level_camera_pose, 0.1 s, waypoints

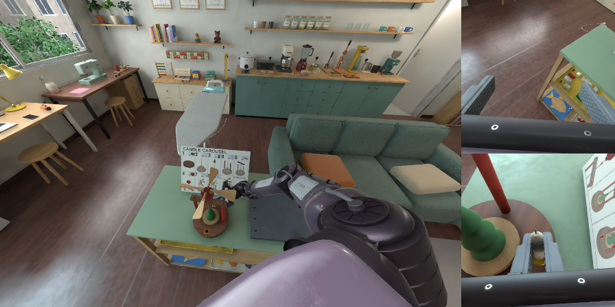R -83 811 455, -80 59 -4, -5 0 100, 13. L -412 528 -153, -45 56 70, 78 -13 61, 110. Base. Head -34 43. Camera 874, 1 68 73, 100 -1 0
R479703364420559496495500600013 L397632212455556570578487561110 B500500500 E500500

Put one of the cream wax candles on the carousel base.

R479704364420560497496500600032 L397632212455555570578487561110 E501500
